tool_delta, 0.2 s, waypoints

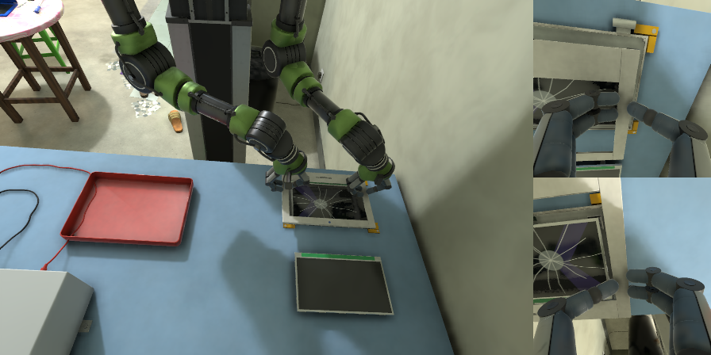R 115 662 457, 2 100 0, -100 2 2, 9, tips 0 -13 129, 12 13 131, -12 13 131. L 356 661 452, 9 100 0, 100 -9 -2, 9, tips 0 15 130, 12 -11 131, -12 -11 131. Base. Camera 712, 7 80 60, 100 -9 0

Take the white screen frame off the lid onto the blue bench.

R548548496500500500491t500517488i500485491m500485491 L451452493500500501491t500479484i500514491m500515491 B500500500
